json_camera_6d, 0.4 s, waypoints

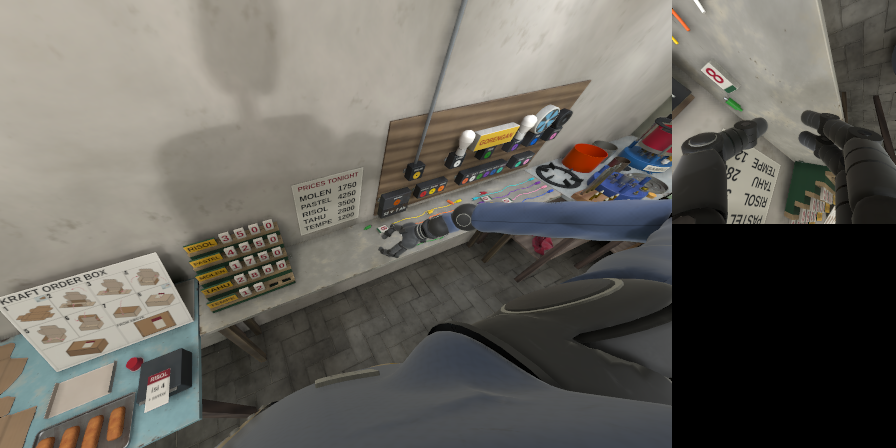R 220 85 1001, -57 30 77, -15 88 -45, 42, tips 0 -33 176, 15 31 178, -15 31 178. Base. Head -21 49. Camera 884, 0 -66 -75
{"arm": {"position": [0.220, 0.085, 1.001], "rotation": [0.808, 0.371, 0.459, -0.148, 0.881, -0.450], "gripper": 0.042, "thumb": [0.000, -0.033, 0.176], "index": [0.015, 0.031, 0.178], "middle": [-0.015, 0.031, 0.178]}, "base": [0.000, 0.000, 0.000], "head": [-0.363, 0.851]}

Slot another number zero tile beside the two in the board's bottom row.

{"arm": {"position": [0.347, 0.036, 1.044], "rotation": [0.918, 0.146, 0.368, 0.067, 0.859, -0.507], "gripper": 0.042, "thumb": [0.000, -0.033, 0.176], "index": [0.015, 0.031, 0.178], "middle": [-0.015, 0.031, 0.178]}, "base": [0.000, 0.000, 0.000], "head": [-0.363, 0.851]}
